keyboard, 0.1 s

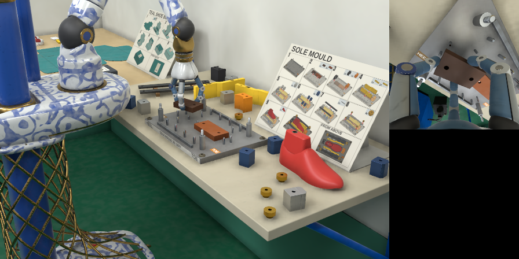R -40 588 1595, 1 100 0, 74 0 -68, 59, tips 0 -37 146, 32 19 146, -33 18 146. Base. Camera 1487, -1 40 92, 100 1 0

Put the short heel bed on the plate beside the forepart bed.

> d6 f3 s7 e5 x15
